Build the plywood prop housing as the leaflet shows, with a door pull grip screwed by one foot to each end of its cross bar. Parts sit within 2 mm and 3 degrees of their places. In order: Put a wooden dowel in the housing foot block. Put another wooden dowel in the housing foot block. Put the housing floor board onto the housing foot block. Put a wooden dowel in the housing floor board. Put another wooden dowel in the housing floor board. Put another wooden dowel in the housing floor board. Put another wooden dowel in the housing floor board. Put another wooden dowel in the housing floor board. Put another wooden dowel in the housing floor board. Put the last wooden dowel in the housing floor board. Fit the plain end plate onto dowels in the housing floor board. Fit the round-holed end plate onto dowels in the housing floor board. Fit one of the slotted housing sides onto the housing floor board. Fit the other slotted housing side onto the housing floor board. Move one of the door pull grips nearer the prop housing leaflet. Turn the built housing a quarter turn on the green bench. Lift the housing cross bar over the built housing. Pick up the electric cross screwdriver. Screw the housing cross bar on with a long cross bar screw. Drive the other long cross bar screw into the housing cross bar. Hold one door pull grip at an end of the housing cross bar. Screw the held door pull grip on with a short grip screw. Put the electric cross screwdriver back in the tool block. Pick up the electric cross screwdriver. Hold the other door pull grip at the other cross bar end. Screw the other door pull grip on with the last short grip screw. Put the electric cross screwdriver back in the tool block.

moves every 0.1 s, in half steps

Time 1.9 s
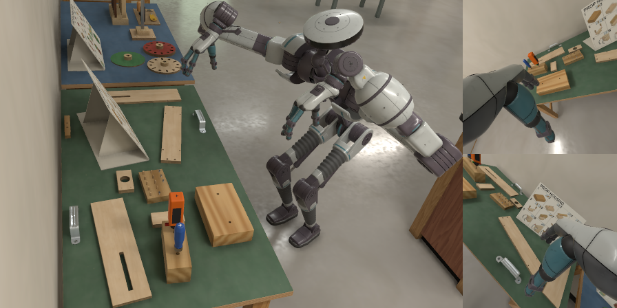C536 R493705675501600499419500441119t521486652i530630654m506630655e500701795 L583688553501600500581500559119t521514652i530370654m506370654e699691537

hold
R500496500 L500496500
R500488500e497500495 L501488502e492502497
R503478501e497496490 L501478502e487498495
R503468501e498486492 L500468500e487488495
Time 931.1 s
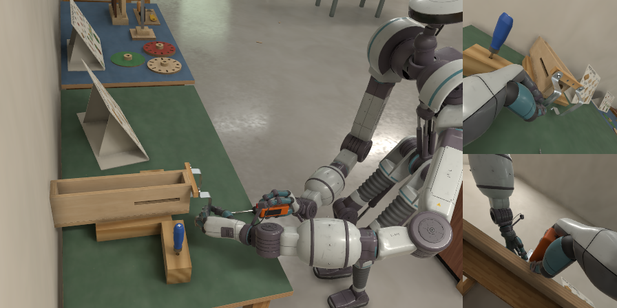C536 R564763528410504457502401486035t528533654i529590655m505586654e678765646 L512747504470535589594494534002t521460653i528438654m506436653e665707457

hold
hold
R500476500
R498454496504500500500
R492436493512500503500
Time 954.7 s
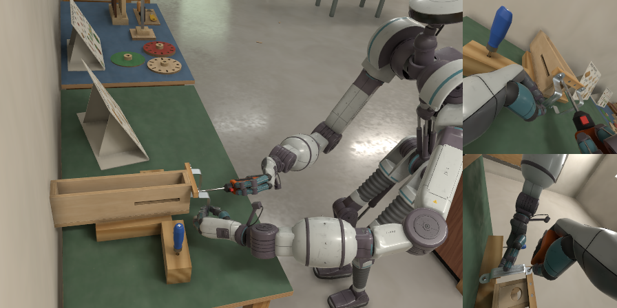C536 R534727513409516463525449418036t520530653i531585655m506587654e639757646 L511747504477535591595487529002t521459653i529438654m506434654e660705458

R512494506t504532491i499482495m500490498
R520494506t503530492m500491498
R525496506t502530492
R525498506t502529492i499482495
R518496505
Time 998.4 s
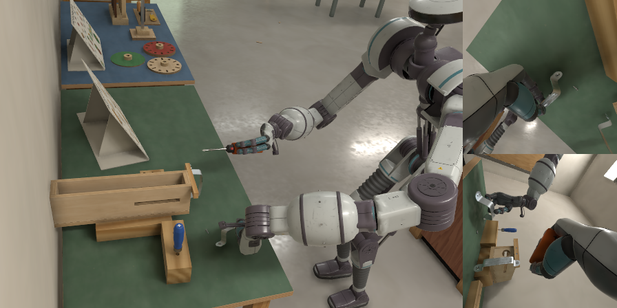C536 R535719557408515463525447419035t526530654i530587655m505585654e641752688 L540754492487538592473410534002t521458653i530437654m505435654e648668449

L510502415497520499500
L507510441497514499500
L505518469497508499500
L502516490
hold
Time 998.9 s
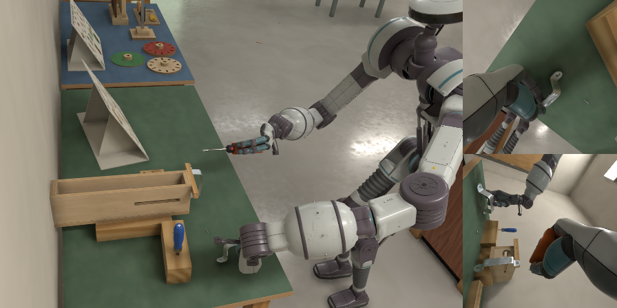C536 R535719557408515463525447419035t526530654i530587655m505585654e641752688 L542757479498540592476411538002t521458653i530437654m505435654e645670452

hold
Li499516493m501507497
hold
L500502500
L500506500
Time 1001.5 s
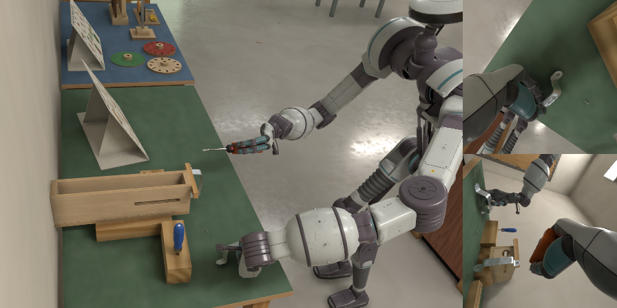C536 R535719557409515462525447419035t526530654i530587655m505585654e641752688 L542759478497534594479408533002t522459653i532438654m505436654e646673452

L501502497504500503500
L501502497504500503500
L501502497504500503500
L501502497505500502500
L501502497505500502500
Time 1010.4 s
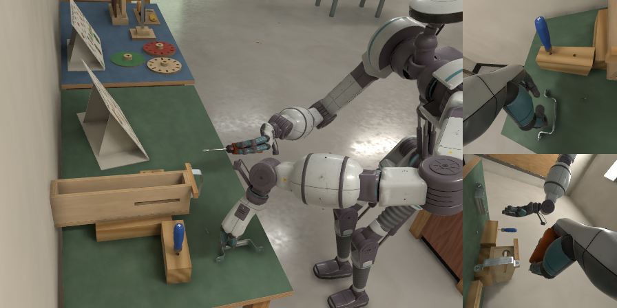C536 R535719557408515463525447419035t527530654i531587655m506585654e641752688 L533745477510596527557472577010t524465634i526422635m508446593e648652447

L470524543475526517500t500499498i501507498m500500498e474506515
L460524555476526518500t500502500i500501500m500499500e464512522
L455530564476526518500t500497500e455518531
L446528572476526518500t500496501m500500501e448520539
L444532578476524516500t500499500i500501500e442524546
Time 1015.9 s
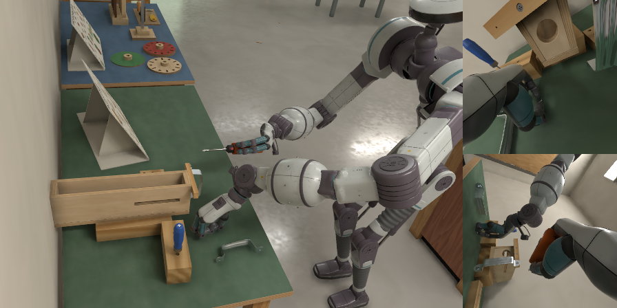C536 R535719557408515463525447419035t527530654i531587655m506585654e641752688 L514770500497600498585504553005t524460633i527424635m508446593e629665463

L499500498504500494500
hold
L502498499503500496500
hold
hold
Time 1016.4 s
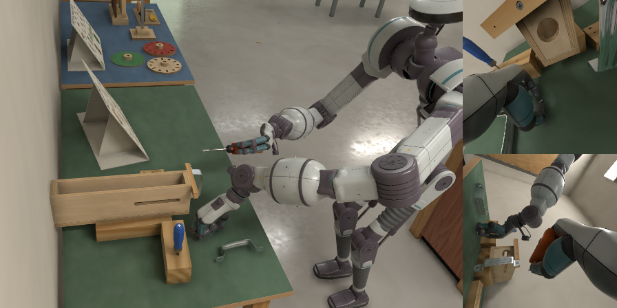C536 R535719557409515463525447419035t527530654i531587655m506585654e641752688 L514770500501600500585499553005t524460633i527424635m508446593e628664463

L500500500
hold
L500502500
L500502500
L500504500
hold
L500504500i499500501
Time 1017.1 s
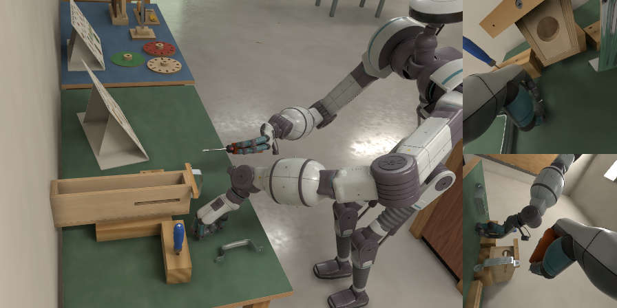C536 R535719557408515463525447419035t527530654i531587655m506585654e641752688 L514770499501600500585499553005t524460633i527424634m508446593e628664463

L500504500498500501500
L500500500500500500500
hold
Li499499501
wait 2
Li499498501
Lt500499500i500500501
Lt500495500i501504501
hold
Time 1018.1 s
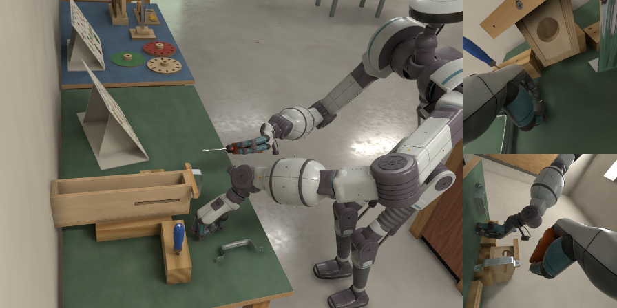C536 R535719557408515463525447419035t527530654i531587655m506585654e641752689 L514770499500600500585499553003t524459633i527425635m508446593e628665463

Li501505500
L501502502498500501500t500497500i500505500
L501500502t500497500i500505500
L501500502500500500500t500497500i500505500
Lt500496500
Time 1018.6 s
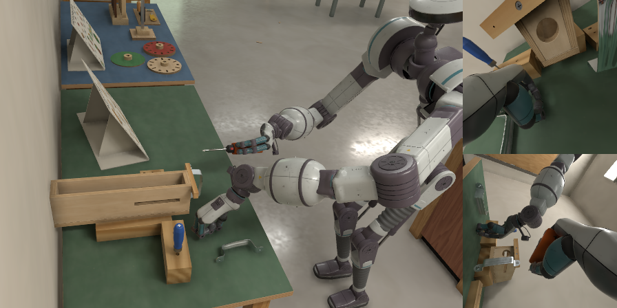C536 R535719557408515463525447419035t527530654i531587655m506585654e641752689 L514770500500600500585500553000t524453633i528433635m508446593e628665463

Lt500496500
Lt500496500
Lt500499499m500500499
Lt501498498i501504498m500500496
L499502498t501497497
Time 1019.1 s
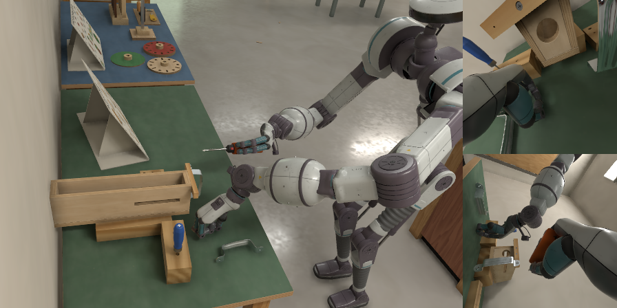C536 R535719557408515463525447419035t527530654i531587655m506585654e641752689 L514770500500600500585500553000t524452634i528434635m508446592e628665463

Li501505498m500500496
Lt500495498m500500496
Lm500500496
Lm500500496
Lm500500496
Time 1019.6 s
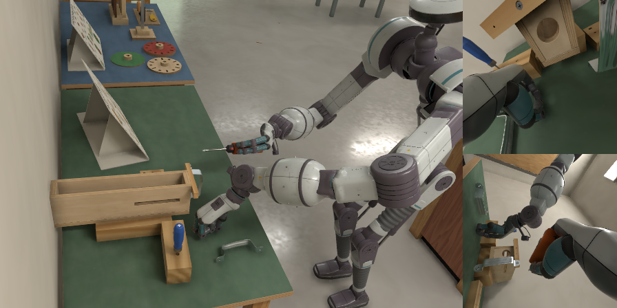C536 R535719557408515463525447419035t527530654i531587655m506585654e641752689 L514770500500600500585500553000t524452634i528434635m509445585e628665463

hold
Lm500500496
hold
Lm500499497
L502498499
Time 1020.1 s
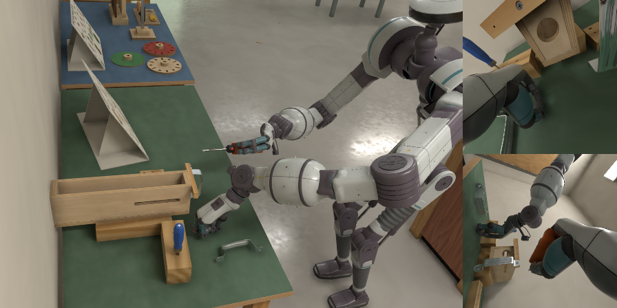C536 R535719557408515463525447419035t527530654i531587655m506585654e641752689 L514770500500600500585500553000t524452634i528434635m509445580e628665463

L502494499
L500490500
L498488501t500496498i500503498
hold
Lm500500501
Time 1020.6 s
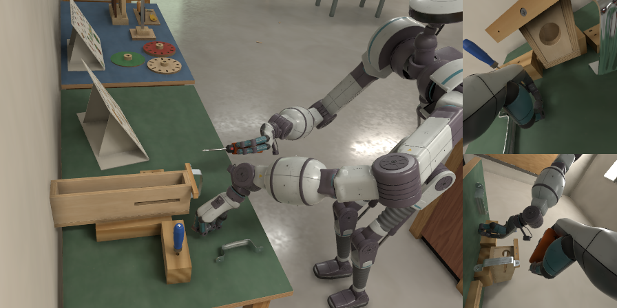C536 R535719557408515462525447419035t527530654i531587655m506585654e641752689 L514768499500600500585500553000t524452634i528434636m509444579e629664462

Lt501497498
Lt500498499i500502499m500501503
Lm500501503
L500500500500508500500m500501504
L499498498500516500500
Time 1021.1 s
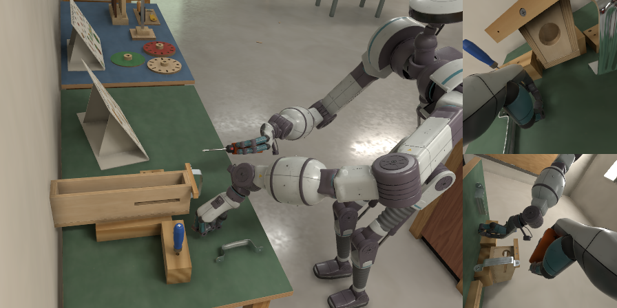C536 R535719557408515463525447419035t527530654i531587655m506585654e641752688 L514768500500600500586500551000t524452634i528434636m509446583e629664462

L500498496500524500500
L497498495501528502500
Rt502528492i499483496m500493497 L497498495501530502500e512488488
L497498495500532500500
L497498495500532500500t501497498i501503498
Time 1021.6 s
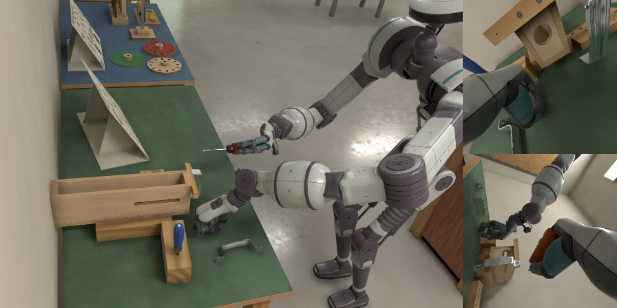C536 R535719557409515462525447419035t527530654i530587655m505585654e641752689 L513768498500600499596500528000t524452634i528434636m509446584e632661460

L497498495502532499500m500499499
L497498495503532501500t501496498i501504498m500499498
L497498495503532501500m500499497e501480497
L499500494500532500500m500500497
L497496495500532500500m500500497
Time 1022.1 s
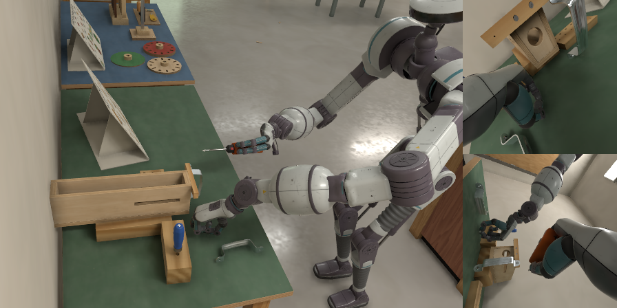C536 R535719557409515462525447419035t527530654i530587655m505585654e641752689 L513768497500600500600500502000t525452633i528435636m509445582e632657458

L498500496502532499500
L497498495502532499500
L497498495500532500500
L497500495500532500500
L497502495500532500500e506530499
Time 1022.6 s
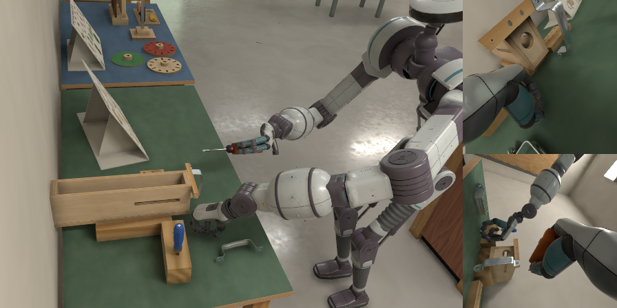C536 R535719557409515463525447419035t527530654i530587655m505585654e641752689 L512767496500600500597500474000t525452633i528435636m509445580e632658459

Rt500528492 L497502495502532499500
L498500496502532499500
L500502496501532502500
L497502495501532502500
L497502495500532500500
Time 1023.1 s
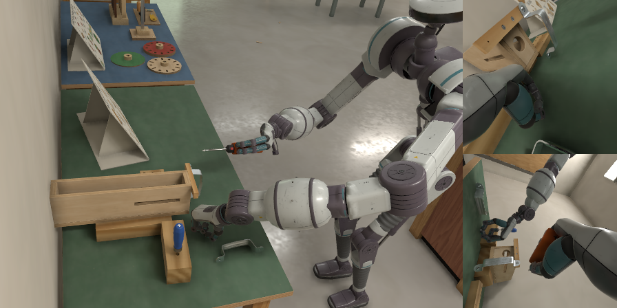C536 R535719557409515462525447419035t527530654i530587655m505585654e641752689 L511768494500600500584501445000t525452633i528435636m509445580e634669460

L498502496500532500500
L498502496500532500500e485524520
L497502495500528500500
L496500497500524500500
L498502496500518500500
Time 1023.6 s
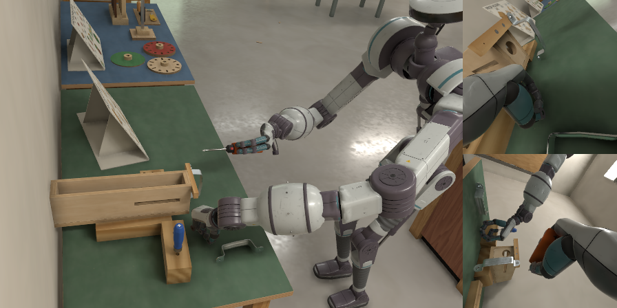C536 R535719557408515463525447419035t527530654i530587655m505585654e641752688 L510768494499600501567501425000t525452633i528435636m509445580e630675464

L501502497499512498500
hold
L500500500500502500500
hold
hold
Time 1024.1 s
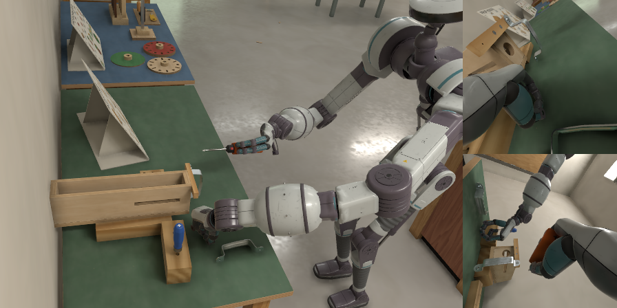C536 R535719557408515463525447419035t527530654i530587655m505585654e641752689 L510768493500600501562501422000t525452633i528435636m509445580e629676466

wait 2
L500502500
L500504500
Rt499528492 L500504500
L500504500
L500504500
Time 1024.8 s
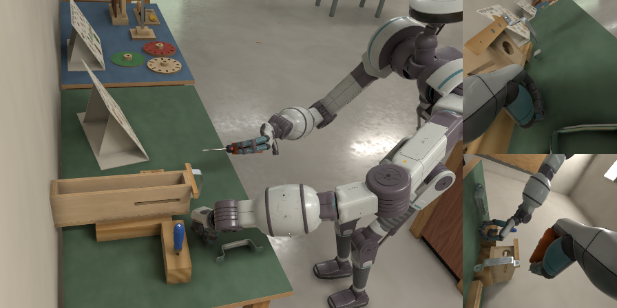C536 R535719557409515463525447419035t527530654i530587655m505585654e641752689 L510769493500600501562501422000t525452633i528435636m509445580e629677466

L500504500
L500504500
L500504500
L500504500
L500500500
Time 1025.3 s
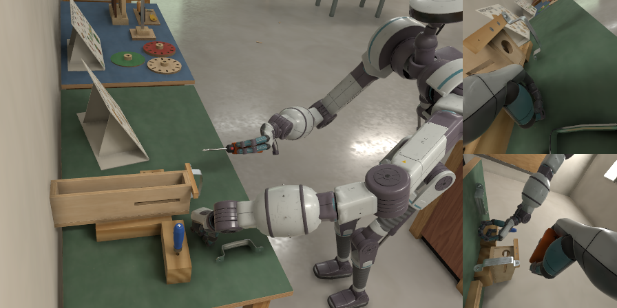C536 R535719557408515463525447419035t526530654i530587655m505585654e641752689 L510770493500600501562501422000t525452633i528435635m509445580e628678467

hold
hold
hold
hold
hold
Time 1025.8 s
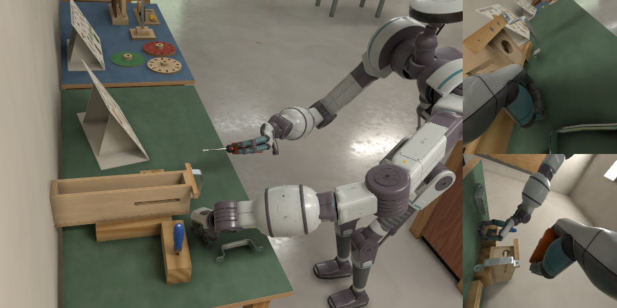C536 R535719557408515463525447419035t526530654i530587655m505585654e641752689 L510770493500600501562501422000t525452633i528435635m509445580e629678467

R514482491
R526468481497500499500 L502500499
R539466470486500494500
R542480467473502491500 L502500499
R544496468466502490500
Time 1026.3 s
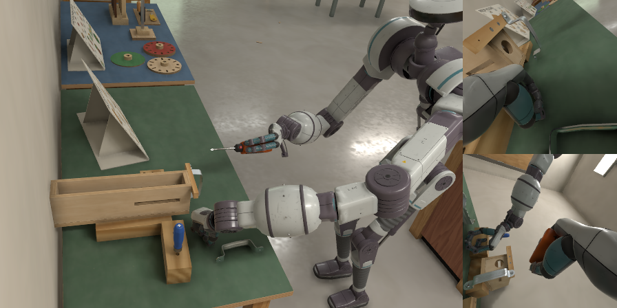C536 R542713551409514461522436426035t526530654i530587655m505585654e648757679 L510770493500600501562501422000t525452633i528435635m509445580e629677467

R540512472465502488500
R537522476465502488500
R537530476464502489500
R539538475464502489500
R538544473465502488500
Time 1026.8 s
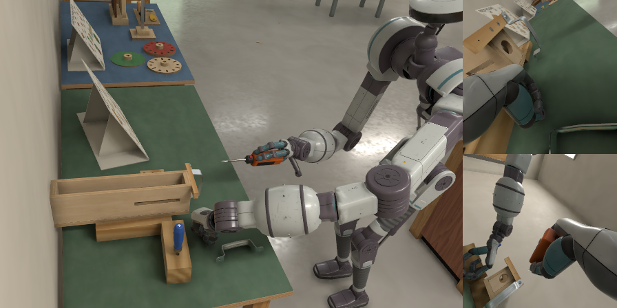C536 R552721544410511458512414450035t526530654i530587655m505585654e669764664 L510770493500600501562501422000t525452633i528435636m509445580e629677467

R540552472465502488500
R542560473465502488500
R544574472465502488500
R544580472468502489500e538500473
R540590472472500491500e523500478
